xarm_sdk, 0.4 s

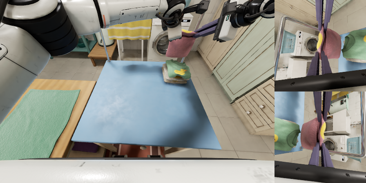R 671 -308 1038, 78 24 -58, 62 -16 77, 8. L 682 -201 1040, 73 -42 -54, -64 -16 -75, 8. Base. Head 0 52. Camera 145 0 1228, 61 0 -79, 0 -100 0
right.set_servo_cartesian([671.2, -307.9, 1038.1, 127.3, -15.6, 95.4])
right.set_gripper_position(53)
left.set_servo_cartesian([681.7, -201.2, 1039.8, -125.8, -22.6, -104.4])
left.set_gripper_position(52)
base.move(0.0, 0.0, 0.0)
head.move(0.1, 52.1)

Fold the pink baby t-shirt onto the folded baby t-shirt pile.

right.set_servo_cartesian([657.7, -306.2, 1017.6, 127.3, -15.9, 95.6])
right.set_gripper_position(51)
left.set_servo_cartesian([668.3, -199.9, 1018.3, -126.0, -22.4, -104.1])
left.set_gripper_position(53)
